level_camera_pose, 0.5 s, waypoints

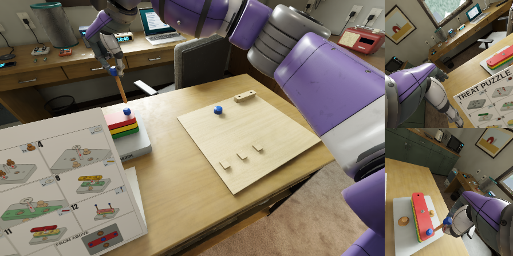R -205 192 401, 0 100 -1, -91 0 41, 8, tips 15 30 124, 15 61 125, 7 45 63, -10 43 56. L -512 92 44, 0 100 0, 46 0 -89, 96, tips 15 12 123, 21 -106 124, 4 -106 125, -13 -107 122. Base. Head -27 45. Camera 440, 0 71 70, 100 0 0
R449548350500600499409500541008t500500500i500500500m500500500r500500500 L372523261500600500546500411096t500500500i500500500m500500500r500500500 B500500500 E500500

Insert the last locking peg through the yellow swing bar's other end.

R408551330499600500400499505000t502514496i502486495
